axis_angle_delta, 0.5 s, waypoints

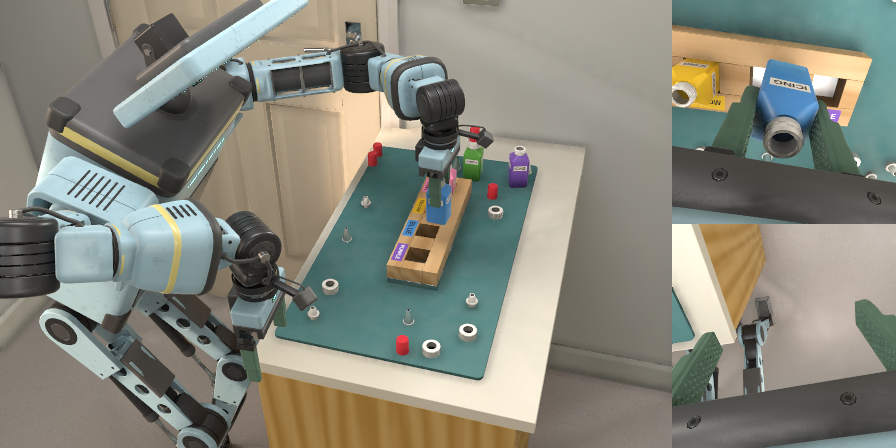R 385 -314 182, 0 0 -100, 0 -100 0, 110. L 577 163 168, 1 1 -100, -16 -99 -1, 41. Base. Camera 775 -1111 1074, -25 76 -60, 96 27 -6

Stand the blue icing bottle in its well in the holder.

right position: 0.0 0.0 0.0; rotation: -0.71 0.66 -0.24 0.1
left position: -2.7 2.1 -2.7; rotation: 0.00 0.04 1.00 4.9; gripper: 3.9
base: 0.0 0.0 0.0
